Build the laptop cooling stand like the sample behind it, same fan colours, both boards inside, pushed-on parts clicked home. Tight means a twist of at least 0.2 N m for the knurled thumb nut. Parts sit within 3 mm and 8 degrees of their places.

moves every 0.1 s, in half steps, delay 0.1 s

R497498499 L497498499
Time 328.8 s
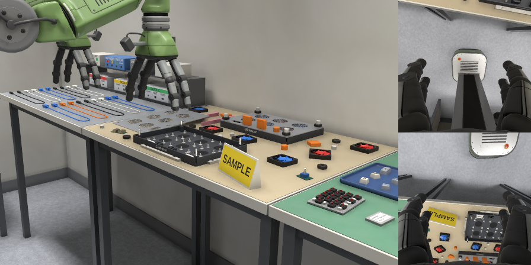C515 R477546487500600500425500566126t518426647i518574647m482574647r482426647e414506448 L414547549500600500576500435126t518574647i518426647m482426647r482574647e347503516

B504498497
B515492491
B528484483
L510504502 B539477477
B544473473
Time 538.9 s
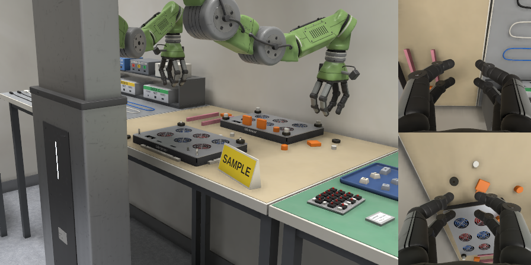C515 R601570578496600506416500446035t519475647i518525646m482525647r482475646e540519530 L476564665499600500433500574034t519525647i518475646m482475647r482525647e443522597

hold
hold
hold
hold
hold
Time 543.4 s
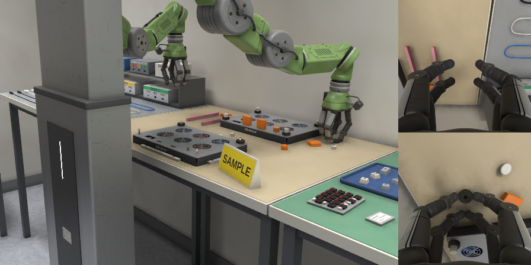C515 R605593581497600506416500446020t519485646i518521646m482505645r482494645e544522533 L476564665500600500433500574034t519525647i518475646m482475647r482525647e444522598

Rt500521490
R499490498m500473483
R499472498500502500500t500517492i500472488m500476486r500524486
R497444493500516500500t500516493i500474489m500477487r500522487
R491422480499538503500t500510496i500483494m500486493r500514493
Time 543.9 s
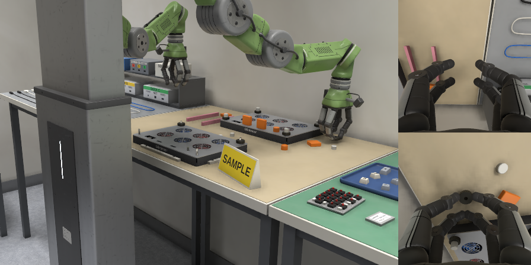C515 R605588581497600506413500450018t519485646i518520646m482505645r482495645e543521532 L476564665500600500433500574034t519525647i518475646m482475647r482525647e444522598

R485418456497558503500t500509497i500484495m500487494r500513494
R481428430494572502500t500512495i500481493m500484492r500516492
R476442408494580502500t500515493i500478491m500481489r500519489
R472454399494582502500t500517492i500475489m500478487r500522487
R470460395493580503500t500519491i500472488m500475485r500525485
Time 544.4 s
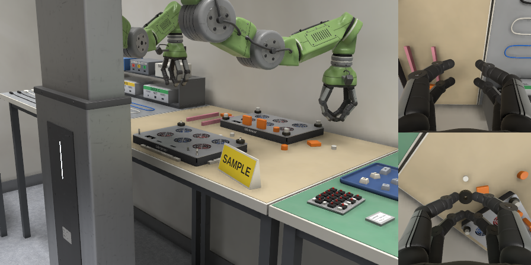C515 R600570562499600505401499511019t519485646i518520646m482505645r482495645e534521521 L476564665500600500433500574034t519525647i518475646m482475647r482525647e444522598

R472460395493580503500t500521490i500469485m500473483r500527483
R472462401494578502500
R474466409496570500500
R481482430496554500500
R488504457496534502500
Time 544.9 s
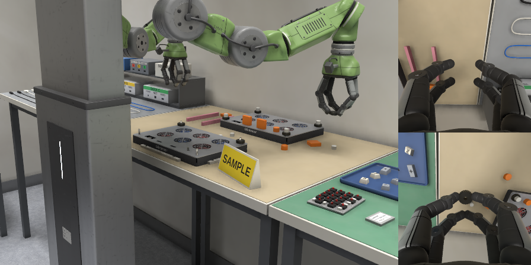C515 R594562539501600501427500568018t519485646i518519646m482505645r482495645e524519511 L476563665500600500433500574034t519525647i518475646m482475647r482525647e444522598

R495516478496518502500t500518492i500473488m500476486r500524486
Rt500511495i500483493m500485492r500515492
Rt500508497i500487496m500489495r500511495
R497498499
hold
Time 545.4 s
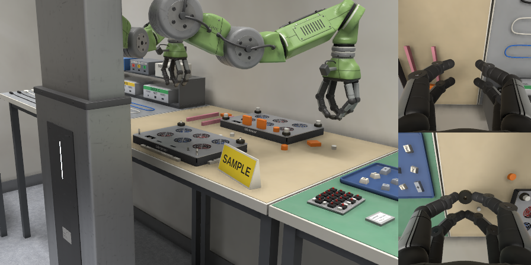C515 R593564536500600500432501574019t519484646i518519646m482506645r482495645e523519510 L476564665500600500433500574034t519525647i518475646m482475647r482525647e444522598

Rt500510496m500488494 B498500500
B490500500
B478500500
B466499500
R490494491502500499500 B456499501
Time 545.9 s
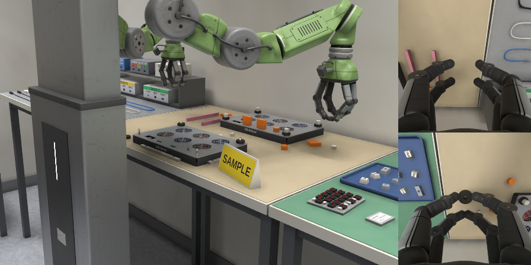C515 R588565532500600499432501573020t519484646i518520646m482506645r482495645e516519504 L471564660499600499433500574034t519525647i518475646m482475647r482525647e438522592

B447499501
B440499501
B435499501
B433499501
B432499500
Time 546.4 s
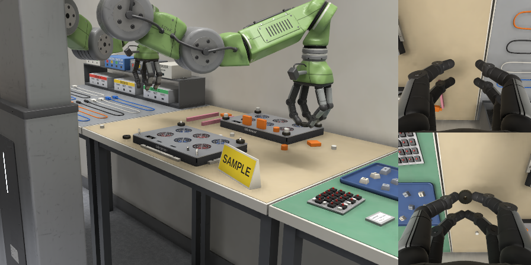C515 R564564509500600500432500573020t519484646i518520646m482506645r482495645e494519483 L446563637500600500433500574034t519525647i518475646m482475647r482525647e414522570

B433499500
B436499501
B442499501
B450499501
B459500500
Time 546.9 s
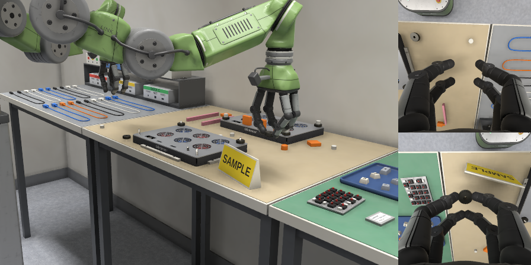C515 R540564487500600500432500573020t519484646i518520646m482506645r482495645e471519461 L422563615500600500433500574034t519525647i518475646m482475647r482525647e391522548

B469500500
B480500500
hold
hold
hold
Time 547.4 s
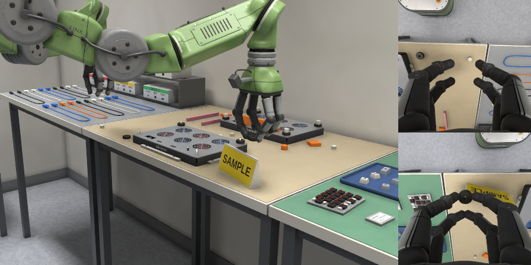C515 R534564481500600500432500573020t519484646i518520646m482506645r482495645e464519455 L416563609500600500433500574034t519525647i518475646m482475647r482525647e384522542

hold
hold
hold
hold
hold
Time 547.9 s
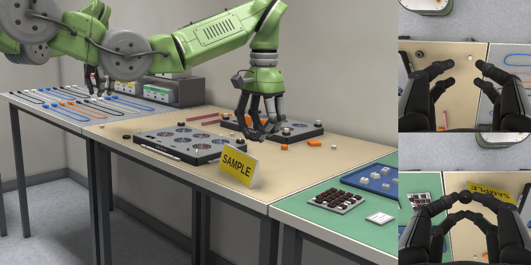C515 R534564481500600500432500573020t519484646i518520646m482506645r482495645e464519455 L416563609500600500433500574034t519525647i518475646m482475647r482525647e384522542

hold
hold
Ri501486495
L501502493500490500500t500497499i500503499m500503499r500497499
L508506483500472500500t500492497i500510497m500510497r500489497
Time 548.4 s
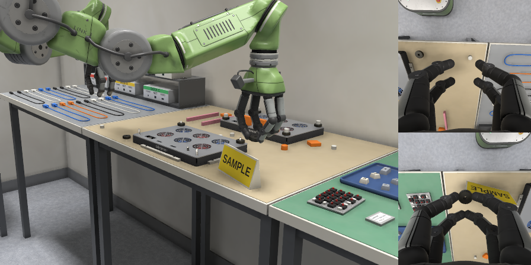C515 R534564481500600500432500573020t519484646i518520646m482506645r482495645e464519455 L416564609500600500431500572033t519525647i518475646m482475646r482525646e385523542

L519512474503448501500t500497499i500503499m500503499r500497499
Ri501486495 L530520463503426503500t500493499i500509498m500510498r500490498
Ri501486495 L536524458503414501500t500504502i500496502m500496502r500505502
Ri501486495 L537524456503410501500r500505502e505522481
Ri501486495 L537524456504408500500t500505501i500494502e504518479
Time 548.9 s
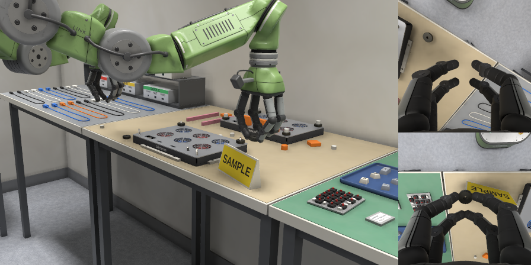C515 R534564481500600500432500573020t519484646i518520646m482506645r482495645e464519455 L424569600497600501401497515026t519522646i518479646m482479646r482521646e386529537

Ri501486495 L537524456504408500500
Ri501486495 L536524456504408500500
Ri501486495 L536522456504408500500
Ri502486495 L536526456506408499500
Ri502486495 L535528461506410498500
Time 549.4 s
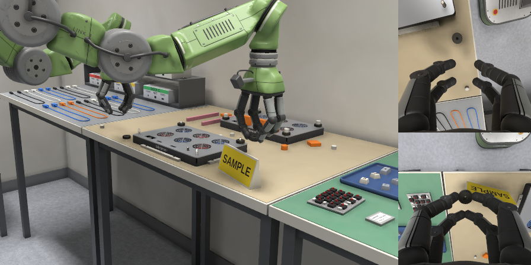C515 R534564481500600500432500573020t519484646i518520646m482506645r482495645e464520455 L434576588494600503422497437031t519524647i518477647m482477647r482523647e387536533

Ri502486495 L526532469506426498500
Ri502486495 L513534484504450498500
Ri502486495 L503526492501474497500
Ri502486495 L499512498499490498500
Ri502486495
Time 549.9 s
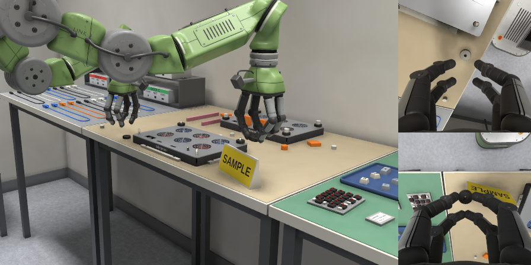C515 R534564481500600500432500573020t519484646i518520646m482506645r482495645e464520455 L438583584494600503454500411031t519524647i518477647m482477647r482523647e388540531

Ri502486495
Ri502486495
Ri502486495 L497506499
Ri502486495 L497520499
Ri502486495 L497532499
Ri502486495 L497538499
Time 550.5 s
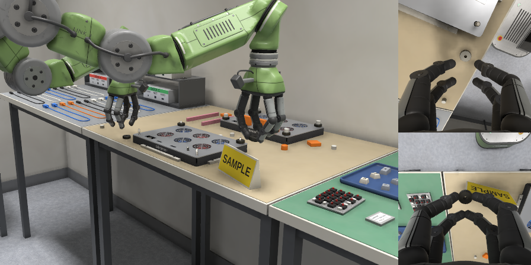C515 R534564481500600500432500573020t519484646i518520646m482506645r482495645e464520455 L438586584494600503454499411031t519524647i518477647m482477647r482523647e387541531

Ri502486495 L497536499
Ri502486495 L499532498
Rt499509497i502486495 L499522498
Ri502486495
Ri502486495
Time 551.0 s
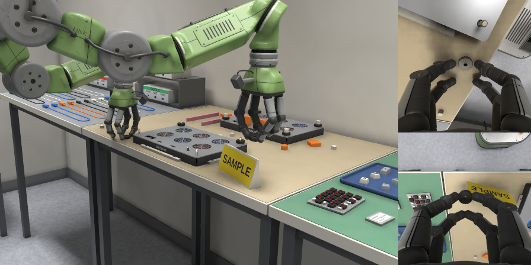C515 R534564481500600500432500573020t518484646i518520646m482506645r482495645e464520455 L438593584494600503454500411030t519524646i518478646m482477647r482523647e386543530

Ri502486495
Ri502486495 Li500499501
R491500508500490500500i502486495 Lt500496501i500504501m500505500r500495500
R477500523500472500500i502486495 Lt500496500
R461502541501450502500i502486495 Lt500495500i500505500m500505500r500494500
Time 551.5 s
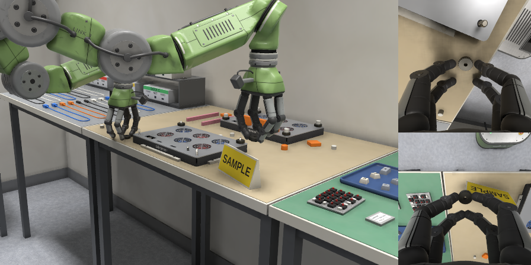C515 R533564482500600500428500569020t518484647i518519646m482506645r482495645e463520455 L438593584494600503454500411029t519523647i518478647m482479647r482521647e386543530

R447504558502428504500i502486495 Lt500494500i500506500m500505500r500494500
R438504568503416503500i502486495 Lt500495500m500505500r500495500
R435506572503410503500t500512495i502483493m500485492r500515492 Lt500499500i500501500m500505500r500494500
R436506573505410502500t500514494i501480492m500482490r500518491 Lm500505500r500494500
R436506573505410502500t500517492i501477490m500479488r500521488 Lm500505500r500494500
